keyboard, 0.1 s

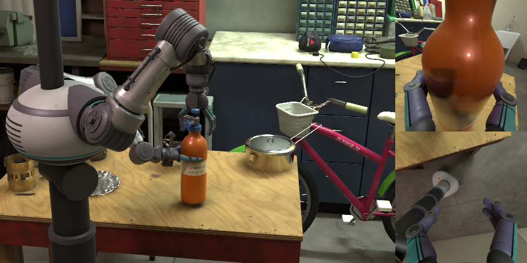R 2 528 1382, 0 100 0, 96 0 -27, 59, tips 0 -35 96, 8 35 96, -8 35 97. L -5 725 1677, 89 19 41, 42 -2 -91, 73, tips 0 42 96, 8 -43 97, -8 -43 97. Camera 892, 0 36 93, 100 -1 0

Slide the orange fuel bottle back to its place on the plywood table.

L> d4 f2 w14 q3 x16
